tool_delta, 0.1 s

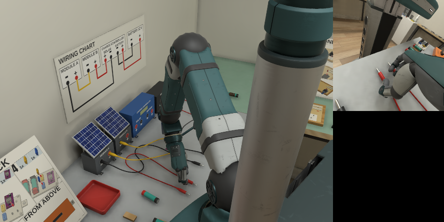R 72 793 784, 27 96 -2, -8 0 -100, 13, tips 17 27 106, 17 67 108, 6 44 74. Base. Camera 811, 0 54 84, 100 0 0

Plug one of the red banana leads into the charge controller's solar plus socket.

R503501515500500502500t500500500i500500500m500500500
